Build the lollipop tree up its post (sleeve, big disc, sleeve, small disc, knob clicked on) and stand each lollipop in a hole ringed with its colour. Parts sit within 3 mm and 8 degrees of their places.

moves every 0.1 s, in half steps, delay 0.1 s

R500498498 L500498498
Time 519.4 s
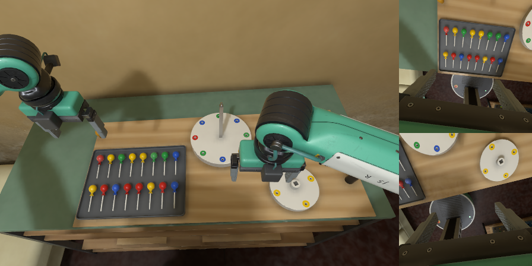C557 R528624301500600501600500495110e610584259 L421612326500600500600500495110e337571288

B501502494
B504509480
B507517462
B510524446
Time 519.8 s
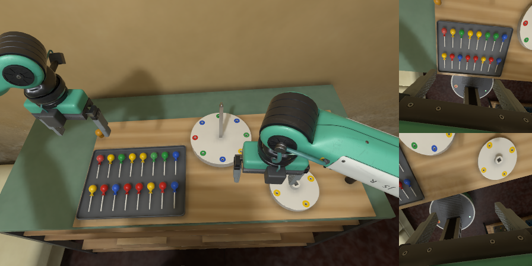C557 R530624299500600501600500492110e610584257 L424611328500600500600500491110e337571291

B512527438
B512527437
B511524444
B508518458
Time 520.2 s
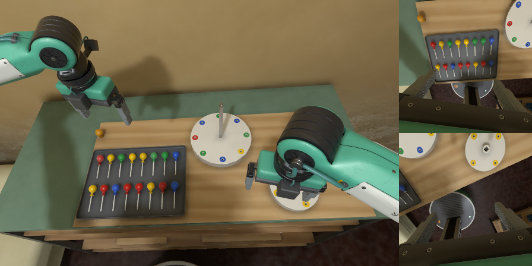C557 R536624292500600501597500474110e608584237 L437612339500600500597500474110e345571316

B504510476
hold
hold
hold
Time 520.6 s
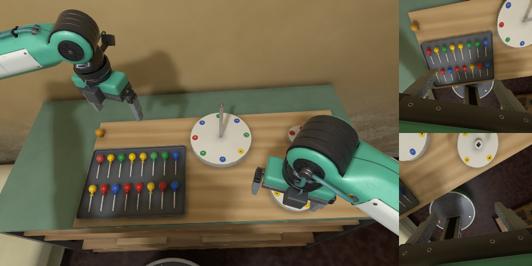C557 R538624289500600501595500469110e606584226 L442612342500600500595500468110e351571327

hold
hold
hold
hold
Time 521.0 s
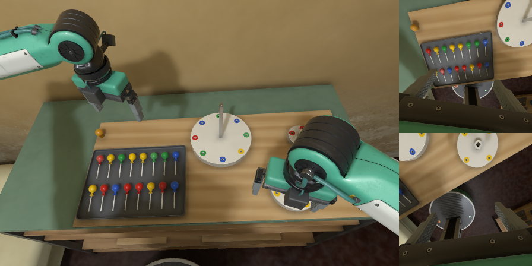C557 R539624289500600501595500469110e606584227 L442612342500600500595500468110e351571327

hold
hold
R496498497501502502500
R490500499500504504500
R481502499500508509500
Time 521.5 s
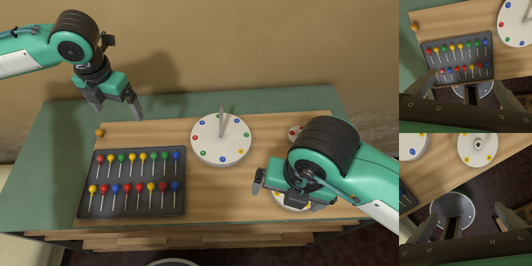C557 R538624289500600501595500468110e606584227 L442612341500600500595500468110e351571327

R472502499499514514500e499500503
R463502500498520522500e499496498
R454500500498524526500e499498498
R448498501496530530500e501500497
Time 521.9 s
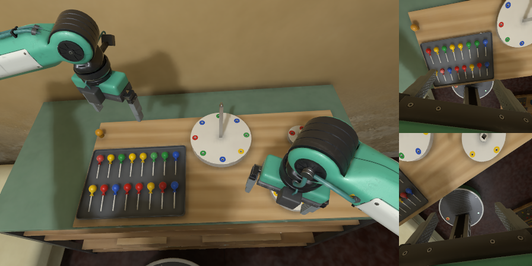C557 R533625289490599501591510460110e606584226 L442612341500600500595500468110e351571327

R439494502493536536500e499500498
R434488505490542540500e502500495
R428482506486548544500e502502495
R425472509482552549500e504502491
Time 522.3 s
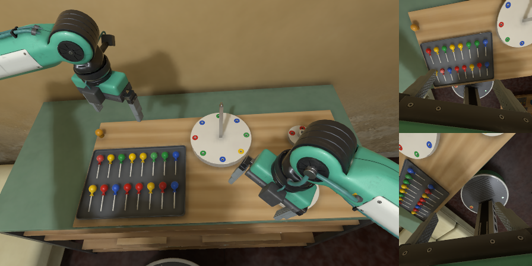C557 R521624290466594502573528438110e606584225 L442612341500600500595500468110e351571327

R424464515475558555500e502502492
R428454524468562559500e502502492
R434446530463566562500e503502489
R444438540456570565500e501502490
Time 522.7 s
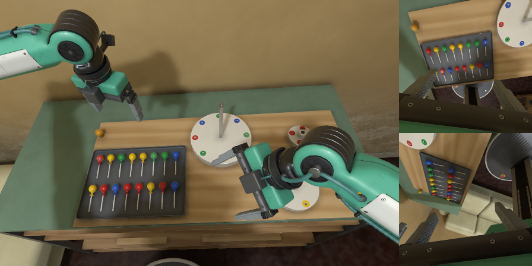C557 R506617294435576508530535411110e607584224 L442612341500600500595500468110e351571327

R456432549449572569500e503504489
R472428561444572572500e502504492
R489428570437574576500e502504492
R511432578434574580500e501504490
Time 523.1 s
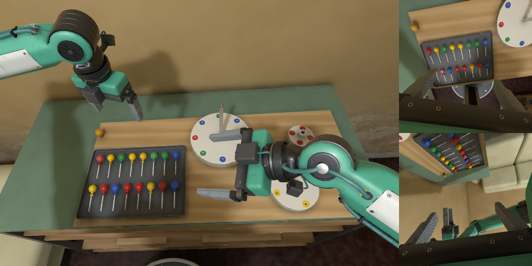C557 R497604304414544526471501404110e607583221 L442612341500600500595500468110e351571327

R534438586434574583500
R557450590432574588500
R577466590431574591500
R598484585434572591500
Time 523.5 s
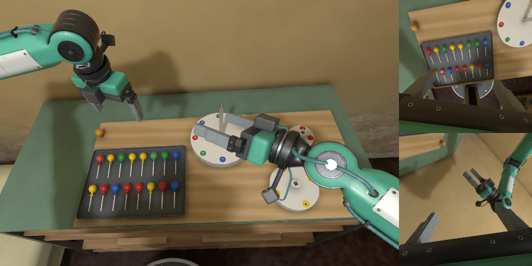C557 R503591321420512559449436443110e608584219 L442612341500600500595500468110e351571327

R614502578438574594500e505508488
R628522566442574594500e501506493
R635538549448574593500e503504489
R641552532454576590500e501500490
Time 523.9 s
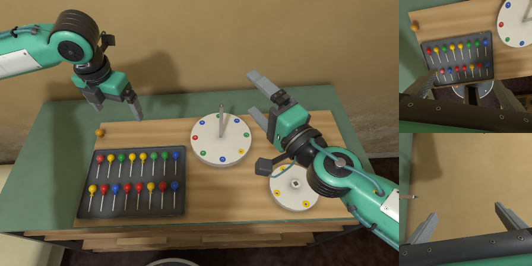C557 R523591336450502587485401493110e608584216 L442612341500600500595500468110e351571327

R646562513457580588500e504500486
R651568492463582587500e501498486
R650570469470584583500e503500480
R646568449476586577500e503498476
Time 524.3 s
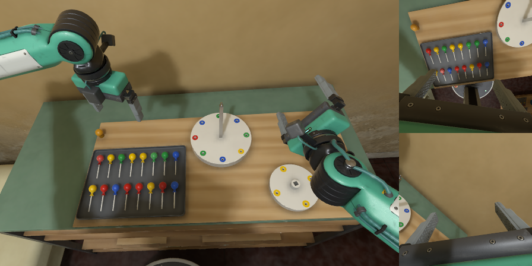C557 R556604341503517598559420512110e609585212 L442612341500600500595500468110e351571327

R638566431479586573500e502500471
R621558417485584568500e501500470
R604552408488582561500e501502470
R586546404492578555500e501502470
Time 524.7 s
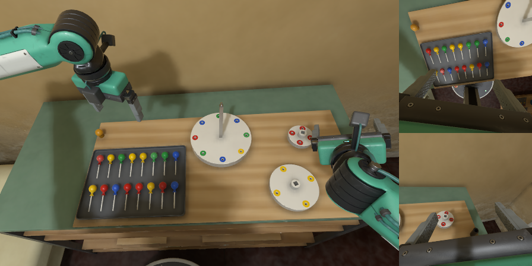C557 R582616330539540583588457480110e610585205 L442612341500600500595500468110e351571327

R569540407492572548500e501502472
R553532411493564541500e501504472
R538526420494556535500e499502478
R526520431495548528500
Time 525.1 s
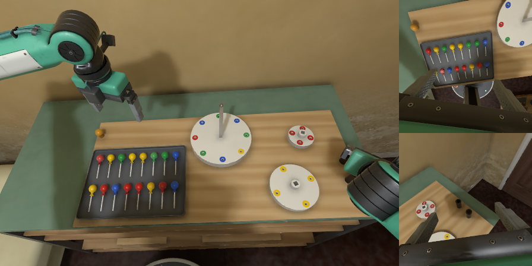C557 R600627309557564551573490432110e610586198 L442612341500600500595500468110e351571327

R517514440495538524500
R511510453495530516500
R507506467497522511500
R501504481498512505500
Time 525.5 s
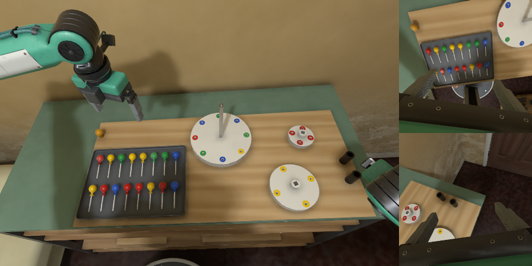C557 R604630297556576533551499414110e610588193 L442612341500600500595500468110e351571327

R500500491499506503500
hold
hold
hold
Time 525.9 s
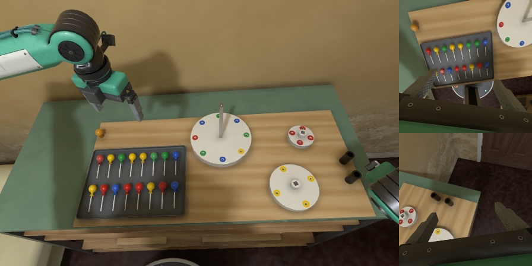C557 R605631294556578529546500411110e610588193 L442612341500600500595500468110e351571327

hold
R496496497
hold
R496496497
R498496497
hold
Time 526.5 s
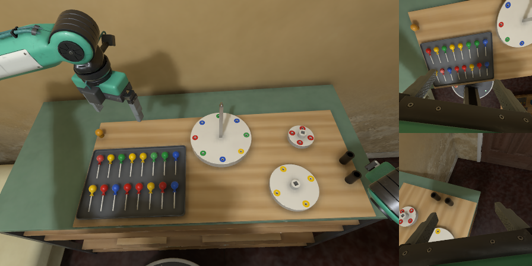C557 R605631294556578529546500411110e610588193 L442612341500600500595500468110e351571327

hold
R501522518500500500491
R503548537500500500478
R506574556e501488564
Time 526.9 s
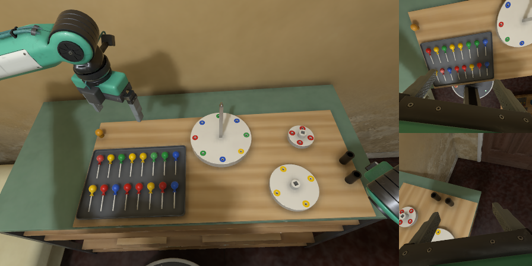C557 R605634296556578529545500411091e610588194 L442611341500600500595500468110e351571327

R506586565502498499487e497488577
R508588569
R510586563502500499490
R511584558
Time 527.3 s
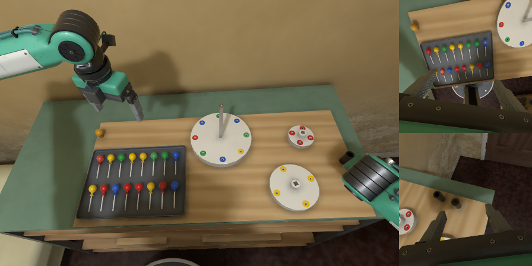C557 R607652310556577529546500411066e610586208 L442612342500600500595500468110e351571327

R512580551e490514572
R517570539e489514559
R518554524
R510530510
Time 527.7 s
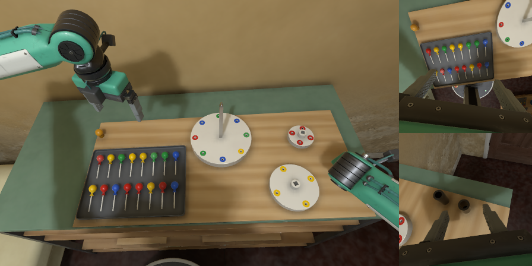C557 R611668320557577529546500411065e608589222 L442612341500600500595500468110e351571327

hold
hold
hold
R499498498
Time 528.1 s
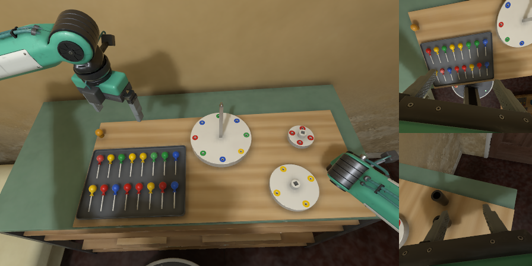C557 R612670320556577529546500411065e608590224 L442612341500600500595500468110e351571327

R497498499500498500500
R492494502500490500500
R482488505500480500500
R473482508500470500500
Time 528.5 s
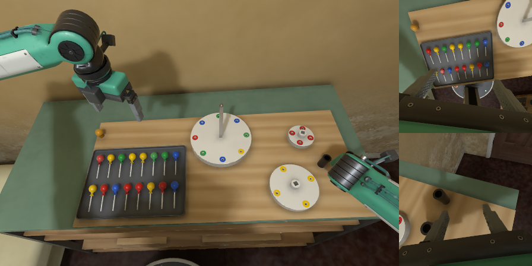C557 R611670321555577532550500413065e608590223 L442612341500600500595500468110e351571327

R466478512500464500500
R467478514500462500500e504510479
R467482514500462500500
R469490515501464502500
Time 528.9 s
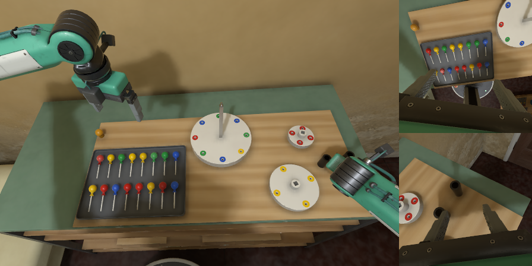C557 R605666324545577544570500429065e609591218 L442612341500600500595500468110e351571327

R472496520501466502500
R485516522500476500500
R497532520500486500500
R501526513500494500500
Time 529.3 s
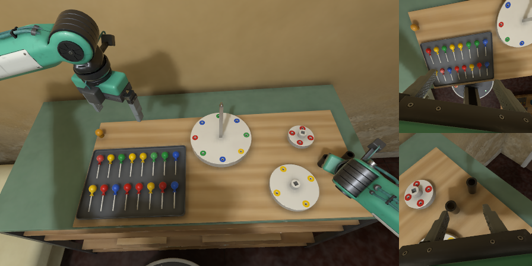C557 R600668328535578553583500445065e609592216 L442612341500600500595500468110e351571327

R500508504
hold
hold
R488486500500488500500
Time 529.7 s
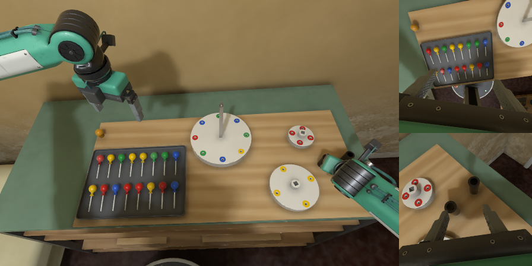C557 R601671329534578553584500446065e609593218 L442612341500600500595500468110e351571327

R480478502500478500500
R473474506502470499500e501488490
R473480508502468499500e500486496
R481502515500474500500
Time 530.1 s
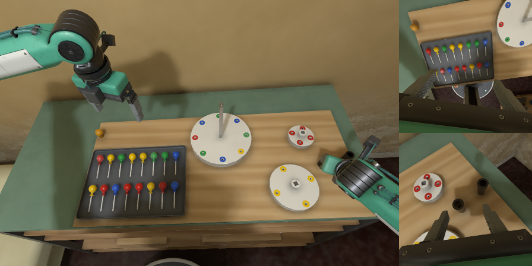C557 R597667331525577558592500460065e609592216 L442611341500600500595500468110e351571327

R491524521500484500500
R495522516
hold
hold
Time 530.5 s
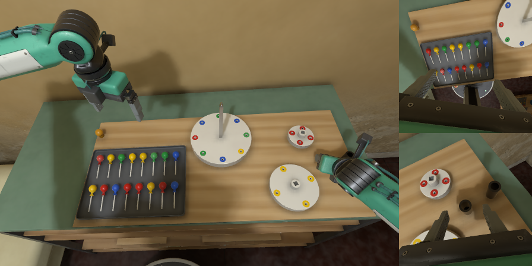C557 R595671334519577560595500470065e609592218 L442612342500600500595500468110e351571327

hold
hold
R503518510500500500487
R506538519500498500475
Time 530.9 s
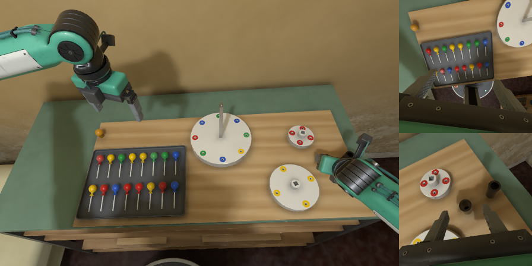C557 R595670334520577561595500470061e609592218 L442612341500600500595500468110e351571327

R507548526
R506540524500500500500
R503524514
R498508505
